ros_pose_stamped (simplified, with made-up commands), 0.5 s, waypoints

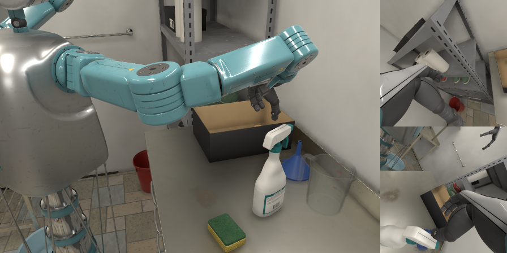R 271 -624 314, 27 -12 -95, 52 85 4, 48, tips 15 16 124, 21 78 125, 4 78 125. L 497 -23 573, 0 0 -100, -100 0 0, 96, tips 15 12 123, 21 -106 124, 4 -106 125. Camera -421 -840 640, 74 49 -46, 54 -84 -3
right_pose: {position: {x: 0.2709, y: -0.6239, z: 0.3141}, orientation: {x: 0.269, y: 0.951, z: -0.023, w: 0.149}}
right_gripper: {position: 0.0477}
right_thumb: {thumb_x: 0.0153, thumb_y: 0.0156, thumb_z: 0.1240}
right_index: {index_x: 0.0211, index_y: 0.0783, index_z: 0.1251}
right_middle: {middle_x: 0.0042, middle_y: 0.0783, middle_z: 0.1251}
left_pose: {position: {x: 0.4968, y: -0.0233, z: 0.5735}, orientation: {x: 0.707, y: -0.707, z: 0.000, w: 0.000}}
left_gripper: {position: 0.0960}
left_thumb: {thumb_x: 0.0152, thumb_y: 0.0119, thumb_z: 0.1231}
left_index: {index_x: 0.0212, index_y: -0.1056, index_z: 0.1242}
left_middle: {middle_x: 0.0041, middle_y: -0.1062, middle_z: 0.1253}

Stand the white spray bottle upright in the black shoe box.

right_pose: {position: {x: 0.2627, y: -0.6598, z: 0.3117}, orientation: {x: 0.181, y: 0.968, z: -0.032, w: 0.172}}
right_gripper: {position: 0.0480}
right_thumb: {thumb_x: 0.0147, thumb_y: 0.0154, thumb_z: 0.1236}
right_index: {index_x: 0.0210, index_y: 0.0784, index_z: 0.1251}
right_middle: {middle_x: 0.0042, middle_y: 0.0788, middle_z: 0.1249}
left_pose: {position: {x: 0.4967, y: -0.0232, z: 0.5736}, orientation: {x: 0.707, y: -0.707, z: 0.000, w: 0.000}}
